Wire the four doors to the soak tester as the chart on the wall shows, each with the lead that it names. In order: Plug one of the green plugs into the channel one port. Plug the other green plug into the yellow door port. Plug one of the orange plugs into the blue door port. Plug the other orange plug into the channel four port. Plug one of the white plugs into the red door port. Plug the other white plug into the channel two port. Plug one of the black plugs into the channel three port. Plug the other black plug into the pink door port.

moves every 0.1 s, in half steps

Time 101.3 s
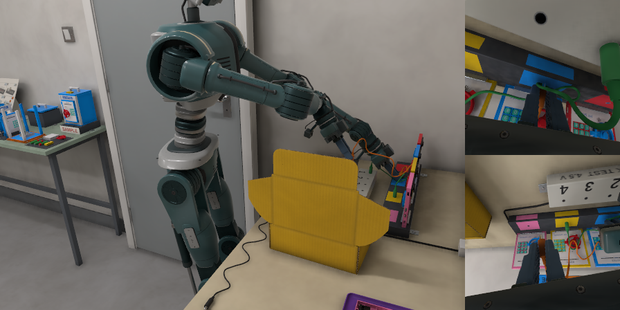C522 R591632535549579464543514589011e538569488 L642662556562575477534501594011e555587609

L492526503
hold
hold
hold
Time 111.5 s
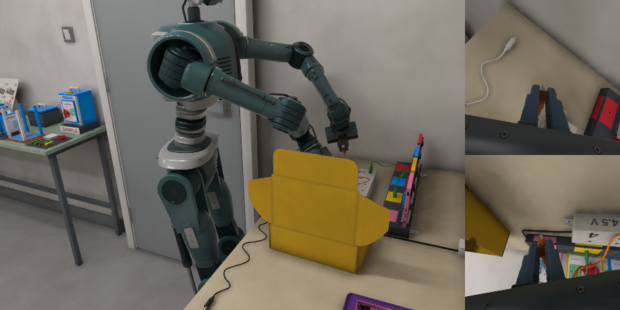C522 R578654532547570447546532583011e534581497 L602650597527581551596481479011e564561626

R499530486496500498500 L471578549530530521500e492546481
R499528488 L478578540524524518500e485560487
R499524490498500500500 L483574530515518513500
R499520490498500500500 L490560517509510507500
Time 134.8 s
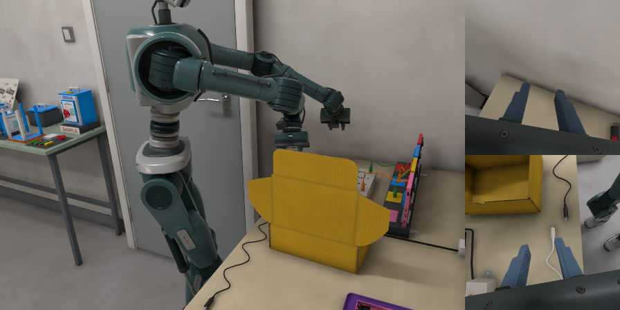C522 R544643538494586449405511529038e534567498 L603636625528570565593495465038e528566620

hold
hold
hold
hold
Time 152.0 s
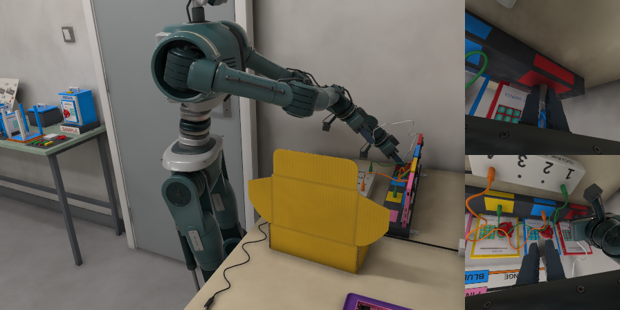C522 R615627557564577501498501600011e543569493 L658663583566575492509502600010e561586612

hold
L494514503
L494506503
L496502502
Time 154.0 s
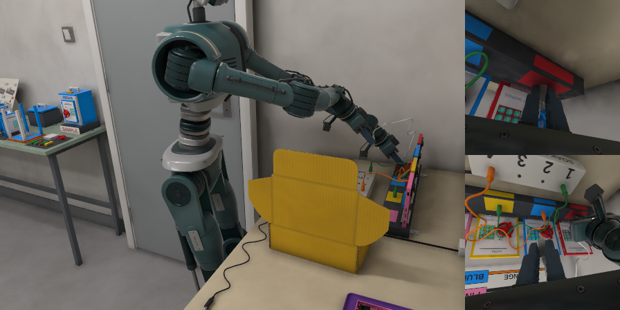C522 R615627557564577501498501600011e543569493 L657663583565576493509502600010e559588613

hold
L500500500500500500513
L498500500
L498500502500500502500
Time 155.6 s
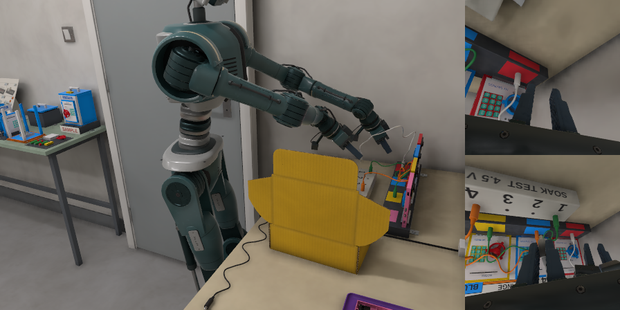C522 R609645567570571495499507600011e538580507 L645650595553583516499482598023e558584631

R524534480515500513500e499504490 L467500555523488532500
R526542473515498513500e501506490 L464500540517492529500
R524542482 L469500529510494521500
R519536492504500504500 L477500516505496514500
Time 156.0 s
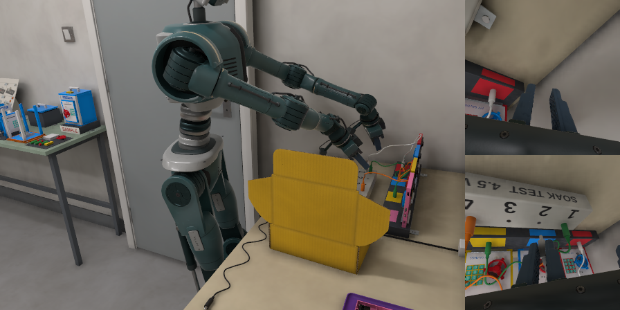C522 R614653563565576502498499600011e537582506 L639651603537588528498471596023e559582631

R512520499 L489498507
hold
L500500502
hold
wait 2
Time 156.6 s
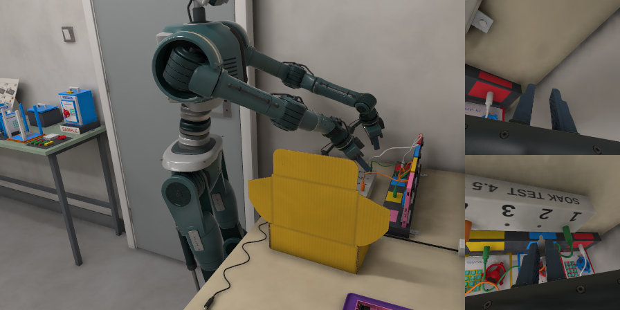C522 R615655563564576502499498600011e536583508 L638650604536589529498470595023e559581631

R500502500
R500506500500498500500
R500510500
R500512500
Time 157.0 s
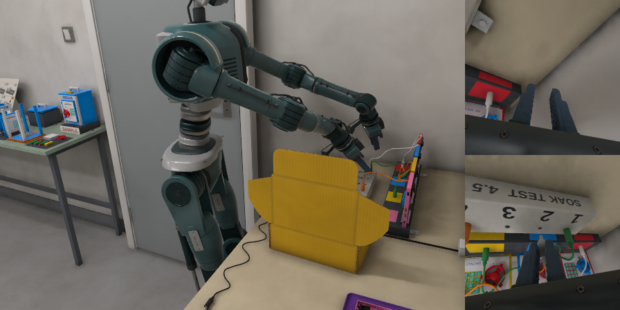C522 R616656563564576503498498600011e536583509 L638650604536589529498470595023e559582631

R500512502500500498500
R500512502
R500512500
R500510498
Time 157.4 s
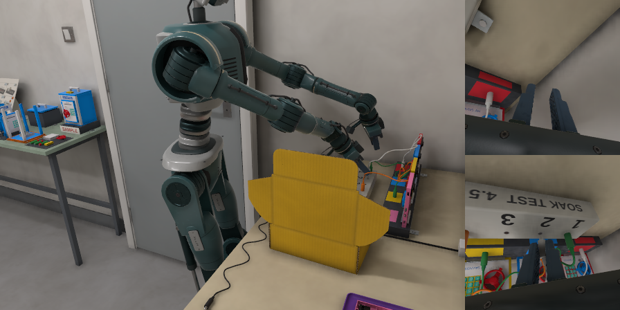C522 R616659563565576503498498600011e535584510 L638650604536589529498470595023e559582631

R500508498
R500508500
R500510500
R500514500
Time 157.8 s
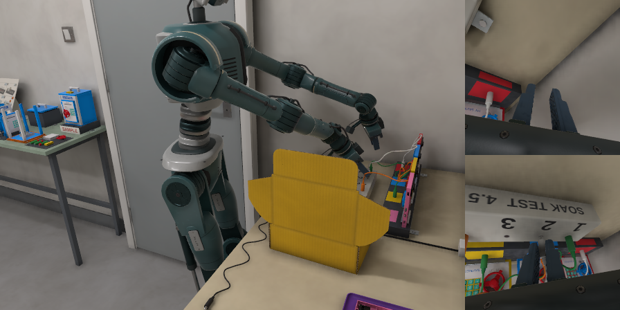C522 R616660563565576503498498600011e534585511 L638650604536589529498470595023e559581631

R498516500
R498520498
R498522498
R498524498
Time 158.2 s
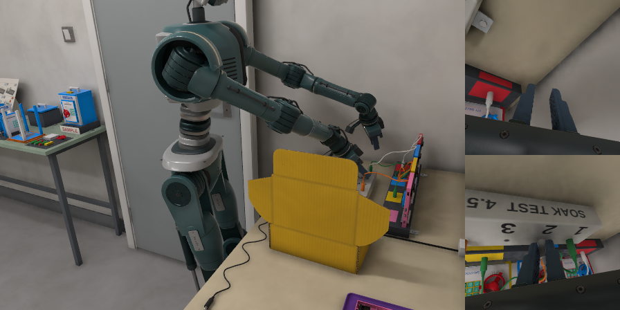C522 R616662563566575503498499600011e533586513 L638650604536589529498470595023e559581631

R496522498
R496520496
hold
hold
R496514498
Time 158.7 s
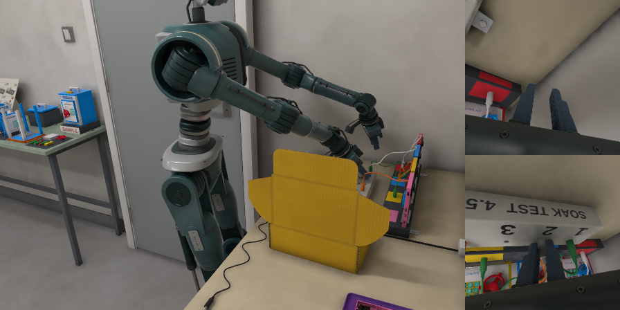C522 R616662563567574503497499600011e533586513 L638650604536589529498470595023e559582631

R498508498
R498502498
R498498498
hold
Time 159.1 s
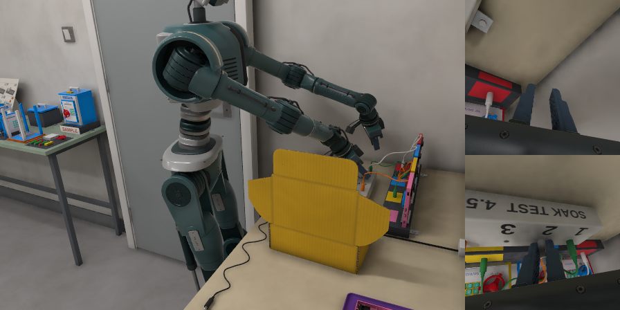C522 R616662563566576503497498600011e534586513 L638651604536589529498470595023e559582631

hold
R498498500
hold
hold
R500500500500500500500
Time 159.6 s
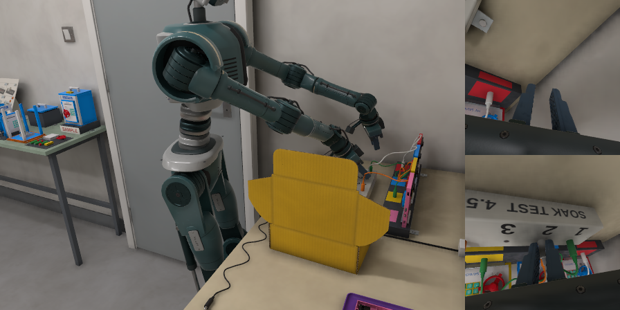C522 R616662563565576503498498600011e533586513 L638650604536589529498470595023e559581631

hold
hold
hold
R500500500500500500512
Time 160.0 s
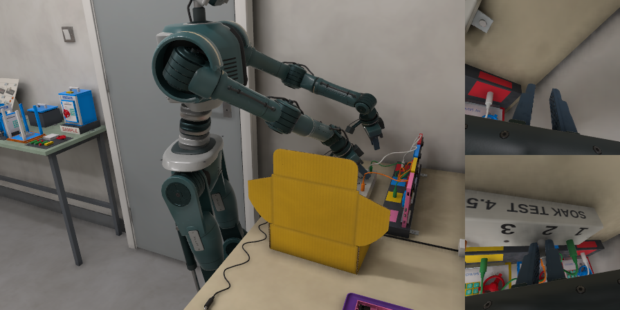C522 R616662563565576503497499600011e533586513 L638650604536589529498470595023e559581631

hold
hold
R498500500
hold
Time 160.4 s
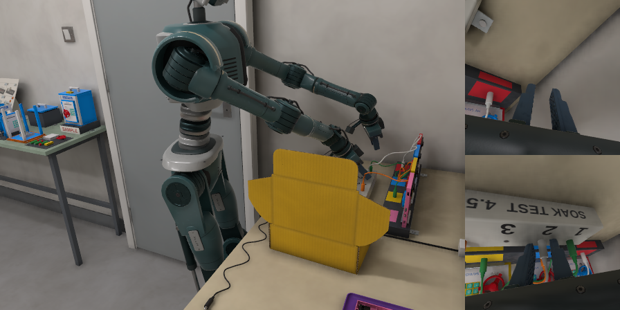C522 R616662563565576503497498600023e533586513 L638650604536589529498470595023e559581631

R500500498
L500500500500500502514
R494492499 L492496497505504506500
R484480500 L479490492511510509500
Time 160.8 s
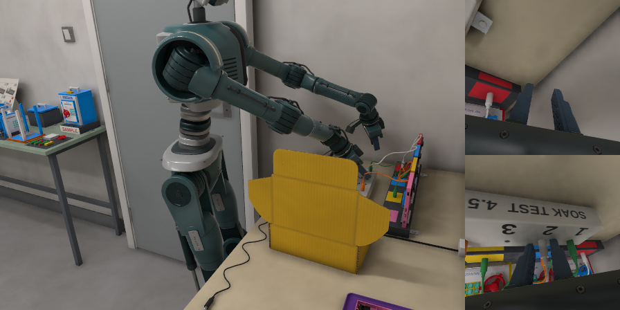C522 R615661563565576503497498600023e534586512 L637650604535589529499469595033e560581631

R474466497498500502500 L464484485519518514500
R463454493 L454480480524524520500
R458442484494496503500 L450476477528528523500
R457436472490494503515e521466430 L448474477529530527500
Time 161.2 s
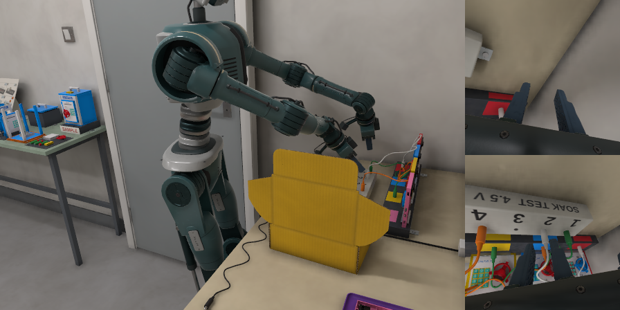C522 R608652561564576502496500600023e537583499 L629646600529587539518455587037e560580631

R463430453483488508500e521452426 L447472475529534527500
R470428435475484510500e521442428 L447474475527536528500
R478428414469480513500e517432424 L451476475525538528500
R482430399464476518500 L453480474523538528500
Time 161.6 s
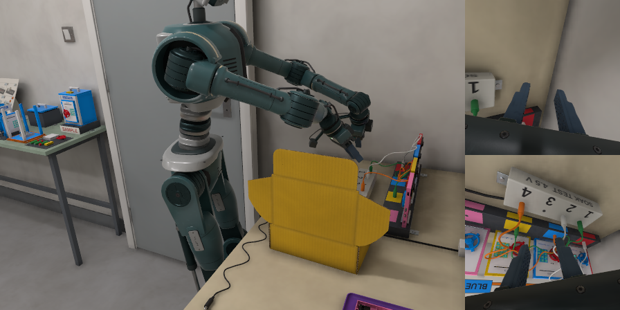C522 R601638549560580496485515598038e541572484 L618641595525584549548446569037e562578629

R489436387462474520500 L457484472523538526500
R491442382462472522500 L459488472520538524500
R490450378462470522500e487430425 L463494469518540524500
R490454374462468524500e481432429 L465496469518540524500
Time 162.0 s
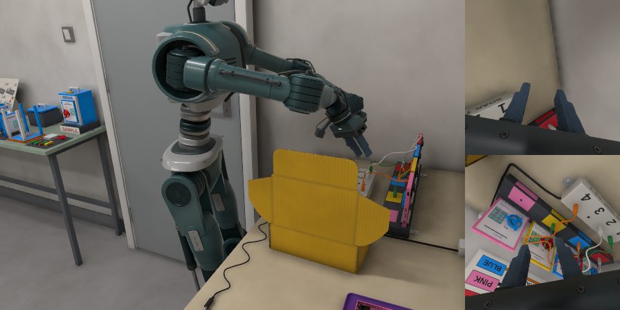C522 R599625525550585485463537586038e540558468 L609638590525580555574448543037e563577626

R492458372464468526500e476440434 L467498467518538524500
R492462372467470529500e470446437 L469500465518538522500
R494464372469470531500e468450443 L469502465518538522500e502498484
R494464372471468531500e467456449 L469504465516538523500e507498471
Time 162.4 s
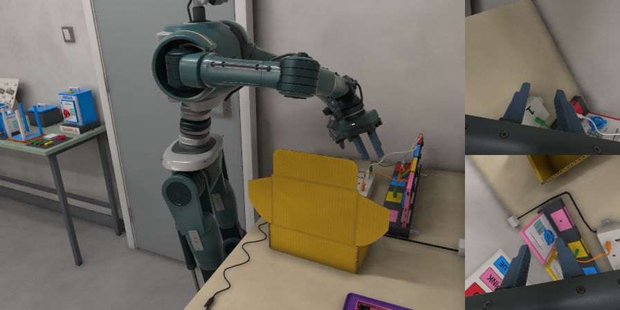C522 R597617499538589474438545564038e534546454 L602638583529576558589457513037e565576621

R494464374471468531500e466462455 L470506465516536523500e507498467
R494462376473468533500e468466463 L472504462516538521500e507496465
R494464376475468535500e471470469 L472506462516538521500e509488463
R494464378475468535500e473474474 L472506460516536521500e512474459
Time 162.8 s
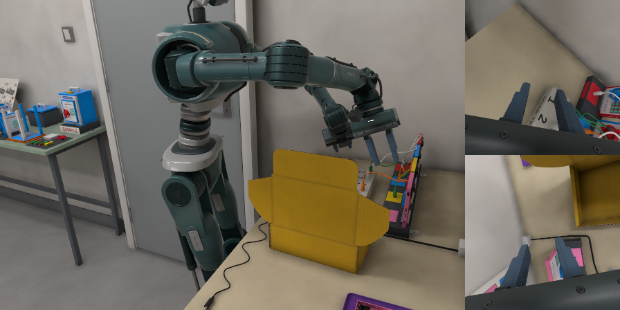C522 R596609473524590464416538539038e527539446 L596639575533574559594471483037e566575614

R495468380477468534500e478478480 L472506462516536519500e514468452
R495468386479470534500 L474506464516534519500e508480457
R494472400483474530500 L477506470514530517500e503492466
R494474418484478526500 L481504474511524515500e501492470
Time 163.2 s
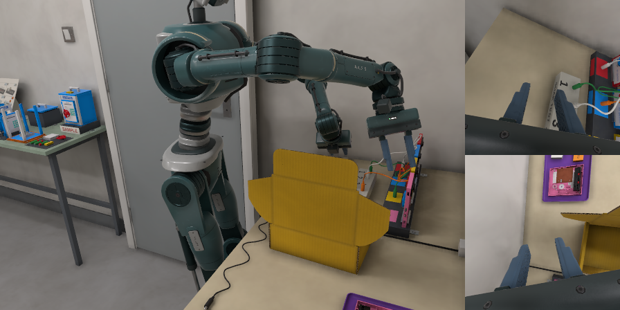C522 R595603449511589455403520516038e523535442 L590641568539571559590487457037e568571605

R496482438488482519500 L486504481507518511500e502488476
R498486456491488513500 L491502485505514508500e502486480
R498494476495494509500 Le503490486
R499496492 L498500496502502502500
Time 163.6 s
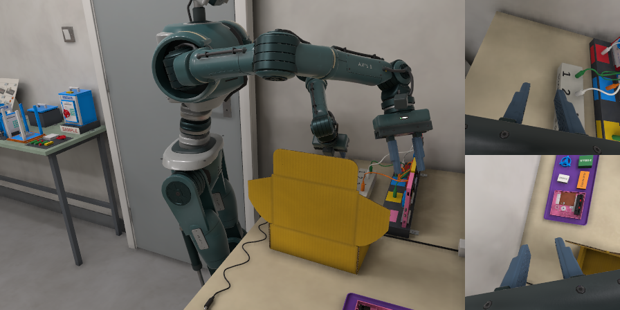C522 R594600439506587451401510506038e522533441 L588641565541571558585494448037e568568601

hold
L500500500500500500500
hold
B495498495
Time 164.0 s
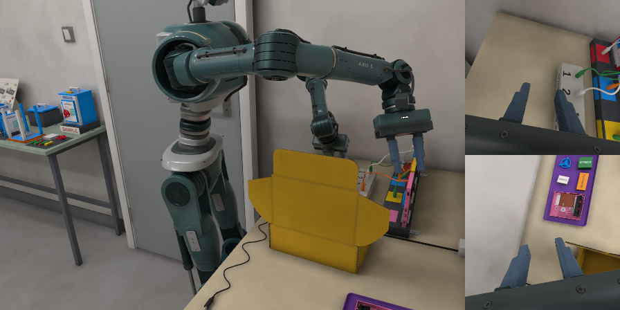C522 R594600439506587450401510505038e522533442 L588641565540571558585494448037e568568601

B484494483
B470488469
B457484456
B447481447
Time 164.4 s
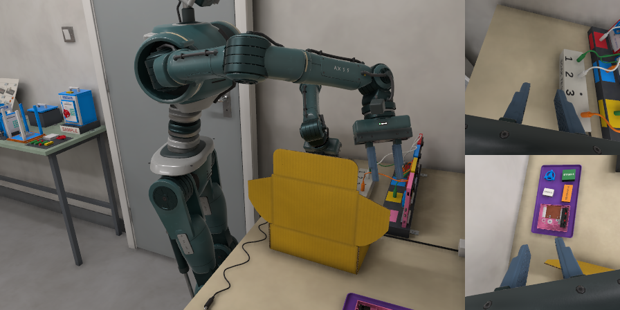C522 R573600428502587450401510513038e502533436 L577641554545571555581494441037e560568591

B442480441
B440479439
B443480441
B449482447
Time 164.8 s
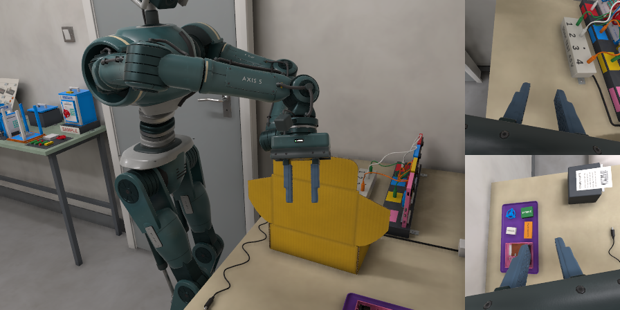C522 R524600410494587450405510530038e455533430 L550641534554571546570494428037e539568573

B459485457
B471489470
R504502500500500500500 B485495484
hold
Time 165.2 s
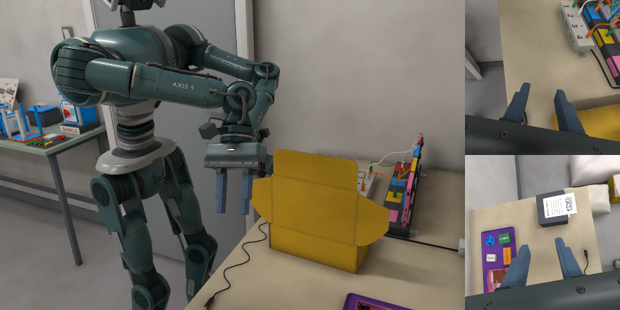C522 R495600404489587451408511539038e429533431 L533641524558570541562494422037e526568565

hold
hold
hold
hold
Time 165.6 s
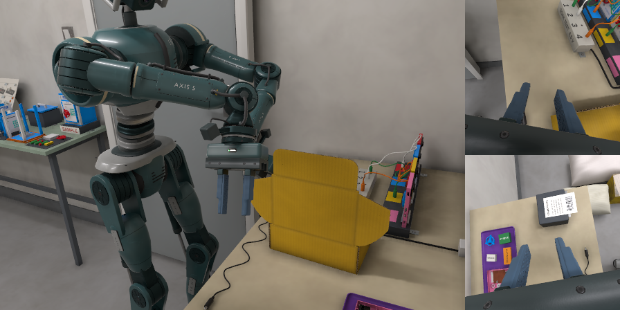C522 R497600404489587451408510539038e430533431 L534641525558571541562494422037e527568565

hold
hold
R495520507496500502500 L496504498
R485540515492498505500 L491508495502502500500
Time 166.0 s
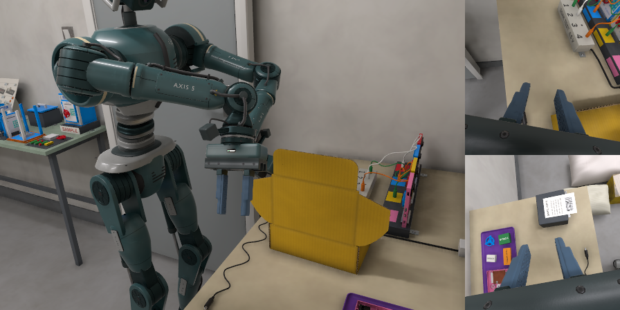C522 R496601404489586450408510539038e430534431 L533641524558571541562494422037e527568565

R478566524491496507500 L487512493502504502500
R475582529491496507500 L483516492502506502500
R469598537491496509500 L481520490502506502500
R468604541493496509500e519540506 L479524488502506502500
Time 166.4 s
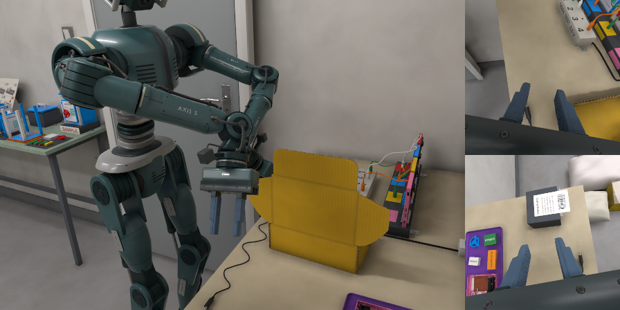C522 R491617410486582445407508536038e431541430 L530645523558571540560496420037e525571562

R466610543497496506500e521544506 L479528488502506502500
R466610543503496506500 L479534490504506502500
R468606543505496506500 L485540489502506502500
R472600539506498503500 L487546489502504502500
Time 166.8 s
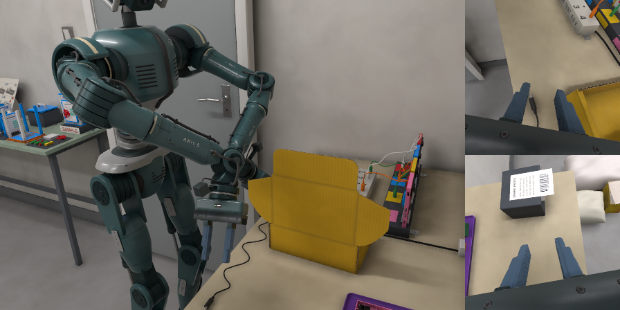C522 R484640419483581444406503533038e435551432 L526651520559571539556499417037e521575559

R475586535508498501500 L493550491
R479570528508498501500 L497552492502502502500
R484550522506498501500 L499546494
R489534515504498502500 L500536498
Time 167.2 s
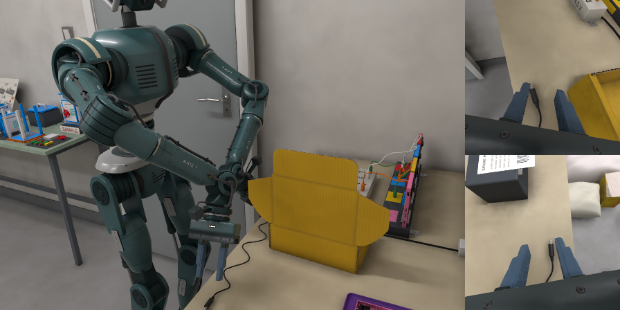C522 R479655426483584448405501532038e435560434 L525662519559570539555500417037e515582556

R497516506 L500520500
R498504502502500500500
R500500500
hold
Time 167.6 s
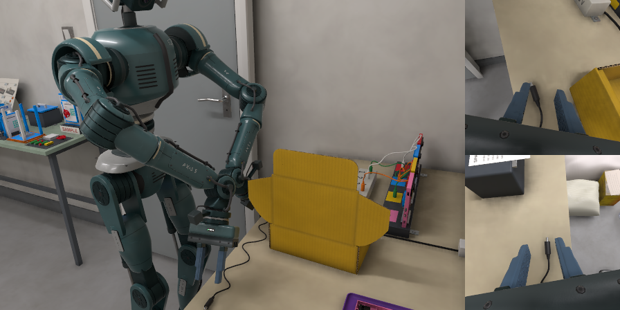C522 R479657427483584449405500531038e435561434 L525664519559571539555500417037e514583556

L500500500500500500495
L501508506504500496500
L501516510507502489500
L501520510507504489500
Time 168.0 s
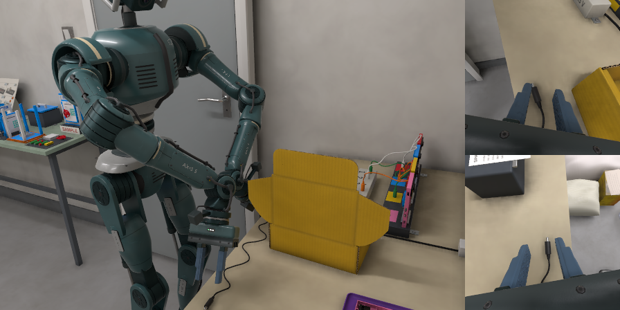C522 R479657427483584449405500531038e435561434 L525666520562568540555500416032e513585555

L503518508505502491500
L503522506
L500524502
L498520500
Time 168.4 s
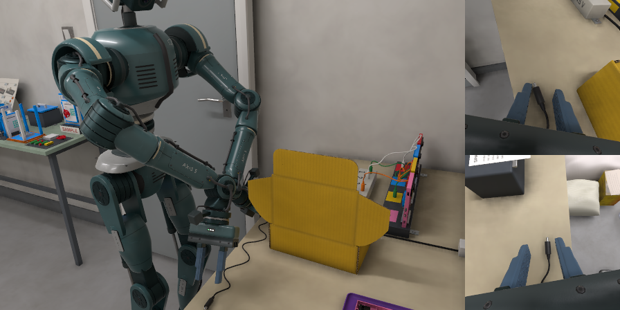C522 R479657427483584449405500531038e435561434 L526670521564564541554500416032e509588554

L500514500
hold
hold
hold
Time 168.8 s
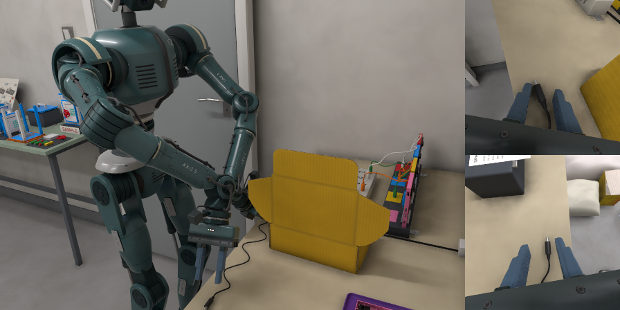C522 R479657426483584449405500531038e435561434 L526672521564564541554500416032e508589554

L500500500500500500468
hold
hold
hold
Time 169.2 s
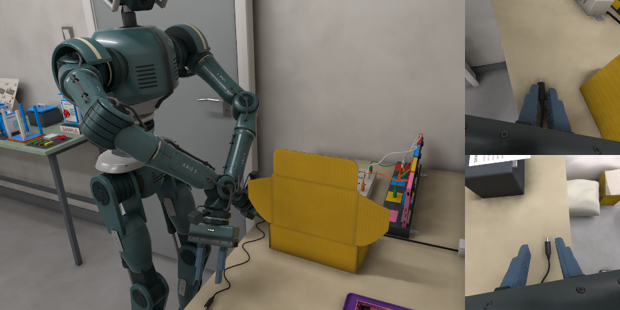C522 R479657426483584449405500531038e435561434 L526672521564564541554500416011e508589554

hold
hold
hold
hold
R500506502494500503500 L501498506494494505500
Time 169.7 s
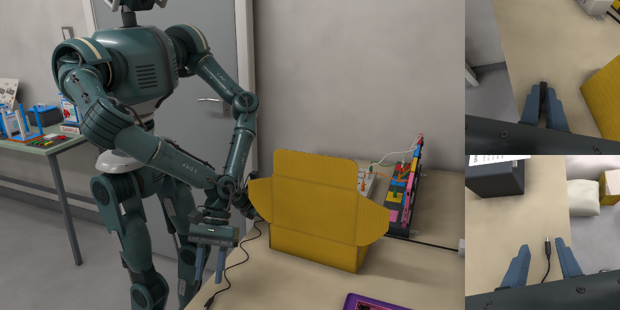C522 R479657426483584449405500531038e435561434 L526672521564565541554500416010e508589554

R500512502488498503500 L501498514487488509500e528484519
R503520506482498506500 L502496522481482512500
R503524506480500506500e525540528 L498492524477478514500
R501526508480500506500e517548527 L490490517477476516500
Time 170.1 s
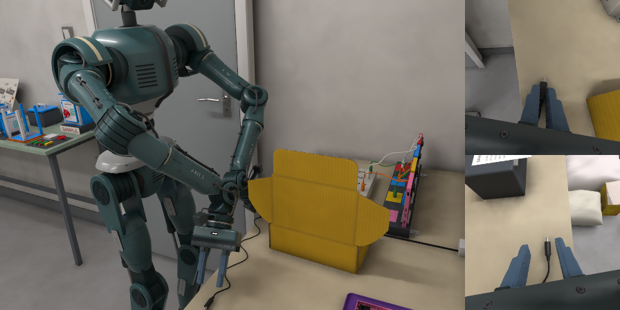C522 R479661427480576439405500531038e440566438 L525671525552576539565494424010e515586560

R501524506482498506500e517542527 L489488507481478514500
R503518506488498503500e514528521 L491492491489482511500
R500512504492500503500 L498496480497488508500
L500498484500492504500
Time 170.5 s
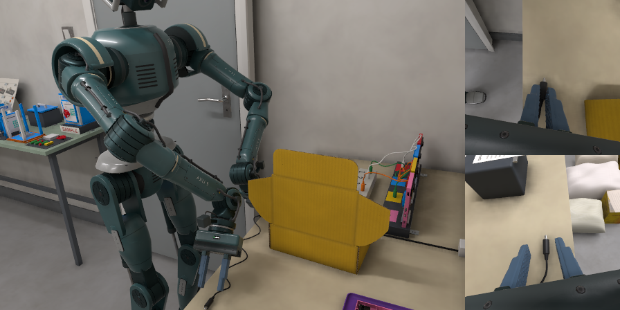C522 R479665429478571433405500530038e442572443 L524669523541582539574495433010e518584564

hold
L500500500
hold
R500502498498500500489
R497508492494498501500
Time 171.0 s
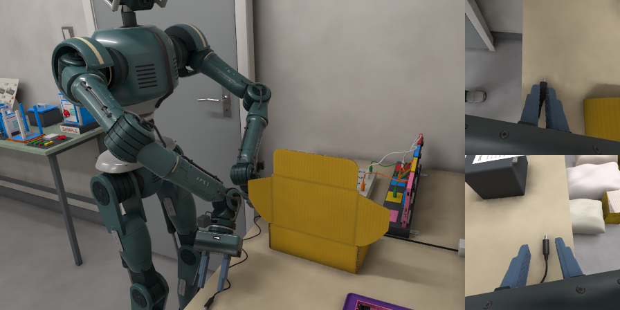C522 R479665428478570432405500530038e443573443 L524669523541582540575495434010e518584563

R495516488488498503500
R495520490488500503500
R497520492490500503500e502528518
R500522496e495528515
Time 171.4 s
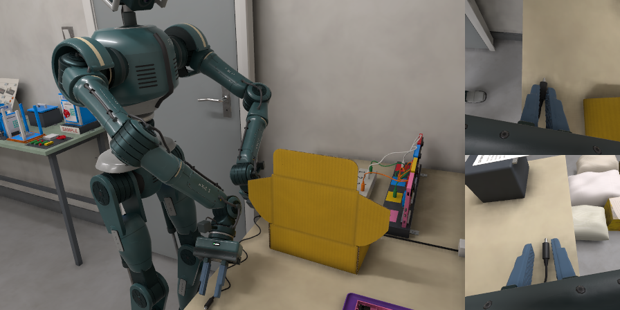C522 R478668426478565427404500530027e444577446 L524669523541582540574495433010e518584563

R498524498e493526511
R500520500
R500514500
R502506500
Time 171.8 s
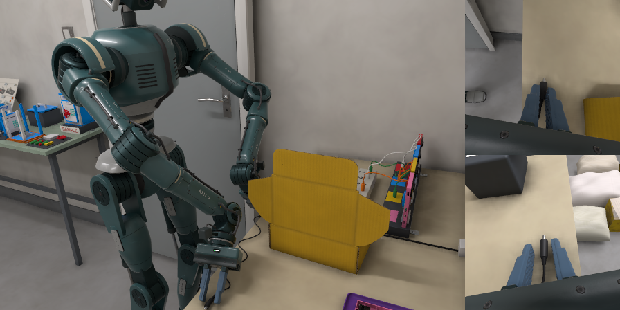C522 R478672426478564427404500530027e443581448 L524669523541582540574495433010e518584563

hold
hold
R500500500500500500473
hold
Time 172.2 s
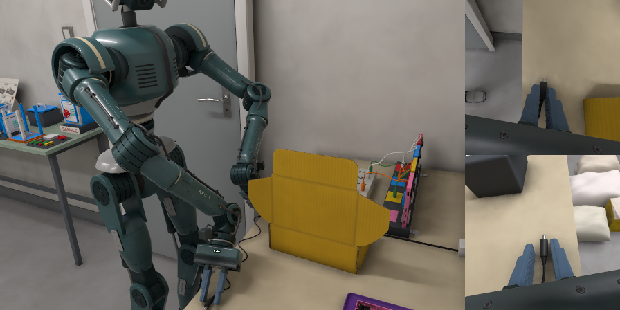C522 R478673426478564427404500529020e443582449 L524669523541582540574495433010e518584563

hold
hold
hold
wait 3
R483486510 L485486507
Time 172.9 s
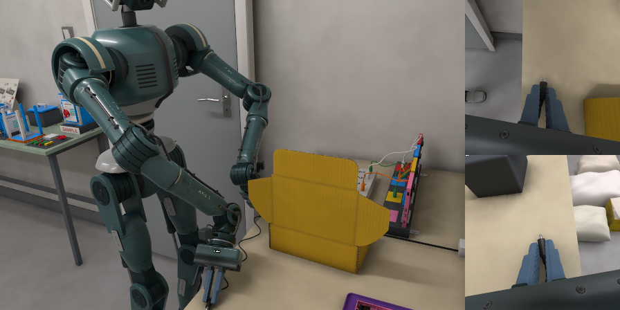C522 R478673426478564427404500529011e443582449 L524669523541582540574495433010e518584563

R464470520 L465468517498500500500
R443454534501506494500 L453450529496496498500
R432448545503512486500 L453438535493490495500
R436454548503520474500 L473438531487482489500
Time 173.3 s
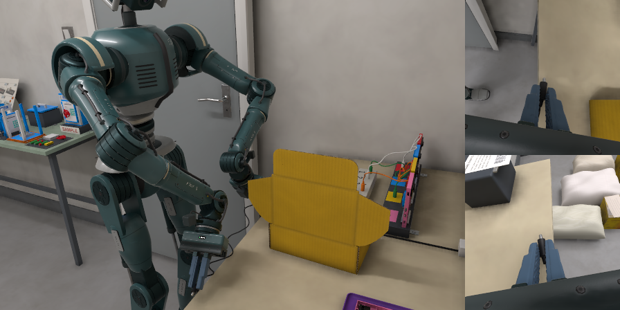C522 R468664433479566428406505533011e436576440 L516660528541583538576492436010e523581568

R448468547505528465500 L500446524481476486500
R464482542506534459500 L524458516478472484500
R476492539506534459500 L533466511476470484500
R481496534506534459500e464502485 L539470508476470484500
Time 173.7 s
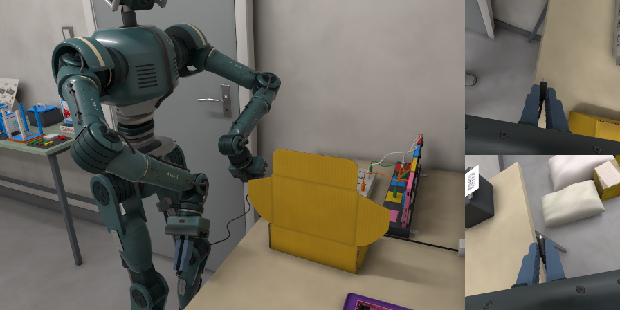C522 R460660442483574435419527553011e426574434 L518651532543584533585475454010e528578576

R483498534508534459500e467502487 L541472504476472484500e517480531
R487496533508534459500 L542476502478472484500
R487496533508534459500 L542476502478472484500
R489494533508534459500 L542476500476470484500
